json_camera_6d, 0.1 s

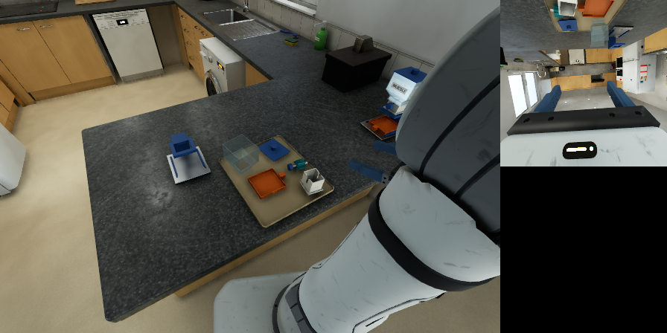R 269 -26 499, -60 -36 72, -78 47 -41, 89. Camera 1568, 0 -67 -74
{"arm": {"position": [0.269, -0.026, 0.499], "rotation": [0.192, 0.802, 0.565, -0.779, 0.475, -0.409], "gripper": 0.089}}

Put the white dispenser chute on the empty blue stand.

{"arm": {"position": [0.253, -0.022, 0.528], "rotation": [0.394, 0.770, 0.503, -0.696, 0.607, -0.383], "gripper": 0.072}}
